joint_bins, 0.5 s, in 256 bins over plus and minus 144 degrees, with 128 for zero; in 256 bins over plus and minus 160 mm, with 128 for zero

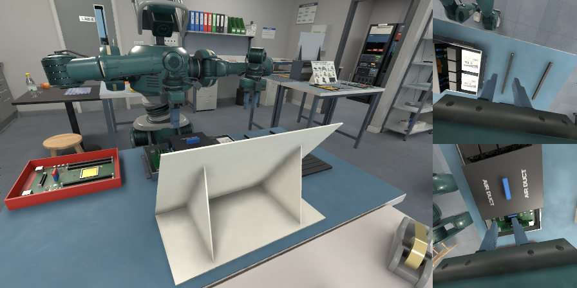R joints 95 24 -84 110 -83 96 -3, 376 -38 149, 1 0 -100, 100 0 1, 30. L joints 101 80 -84 128 -77 102 -130, 324 319 169, -1 -1 -100, 0 100 -1, 33. Torso joints 400. Base. Camera 1068 -214 419, -80 40 -44, 43 90 5

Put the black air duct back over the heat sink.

130 147 133 141 134 133 123 70 128 128 128 128 128 128 128 76 128 128 128 128
